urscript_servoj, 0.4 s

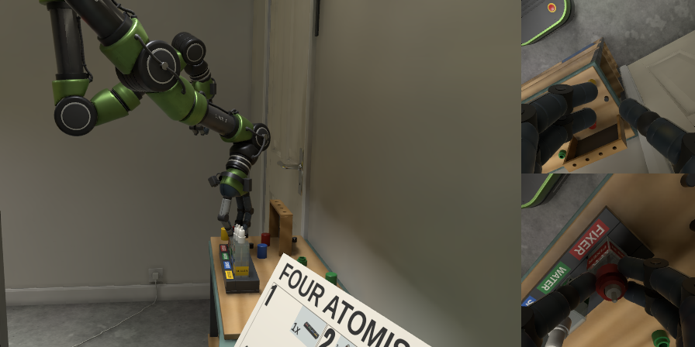R joints -38 41 28 -8 -107 -10, 496 80 913, 2 -1 -100, 67 74 1, 16, tips 0 -17 144, 12 16 145, -12 18 146. L joints 11 -3 132 -27 -96 -147, 424 341 1141, 0 0 -100, 58 82 0, 17, tips 0 18 145, 12 -17 147, -12 -16 146. Torso joints 816. Base. Camera 370 -1088 1251, 16 97 -16, 99 -15 3
servoj([-0.6575, 0.7076, 0.4923, -0.1333, -1.8754, -0.1688]) # right
rq_move(222) # right
set_thumb([0.000, -0.017, 0.144]) # right
set_index([0.012, 0.016, 0.145]) # right
set_middle([-0.012, 0.018, 0.146]) # right
servoj([0.1981, -0.0606, 2.3045, -0.4639, -1.6784, -2.5687]) # left
rq_move(221) # left
set_thumb([0.000, 0.018, 0.145]) # left
set_index([0.012, -0.017, 0.147]) # left
set_middle([-0.012, -0.016, 0.146]) # left
set_torso([0.816])
set_base([0.000, 0.000, 0.0000])

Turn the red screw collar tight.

servoj([-0.5471, 0.6203, 0.6521, 0.4098, -1.8379, 0.6314]) # right
rq_move(251) # right
set_thumb([0.000, -0.009, 0.141]) # right
set_index([0.012, 0.012, 0.144]) # right
set_middle([-0.012, 0.009, 0.143]) # right
servoj([0.1981, -0.0611, 2.3059, -0.4638, -1.6793, -2.5691]) # left
rq_move(220) # left
set_thumb([0.000, 0.017, 0.145]) # left
